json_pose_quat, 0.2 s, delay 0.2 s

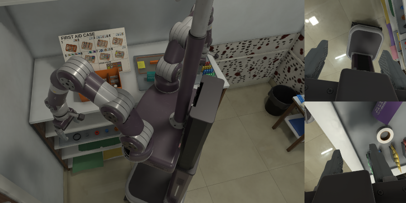R -39 -546 125, 1 2 -100, 32 -95 -1, 50. L 419 179 212, 0 0 -100, 0 -100 0, 94. Base. Camera -130 559 1168, 20 -57 -80, -93 -36 2
{"right": {"position": [-0.039, -0.546, 0.125], "rotation": [0.007, -0.987, -0.163, -0.007], "gripper": 0.050}, "left": {"position": [0.419, 0.179, 0.212], "rotation": [0.001, -1.000, 0.000, 0.001], "gripper": 0.094}, "base": [0.000, 0.000, 0.000]}

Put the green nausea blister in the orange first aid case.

{"right": {"position": [-0.135, -0.581, 0.114], "rotation": [0.003, -0.968, -0.250, -0.003]}, "left": {"position": [0.418, 0.179, 0.212]}}
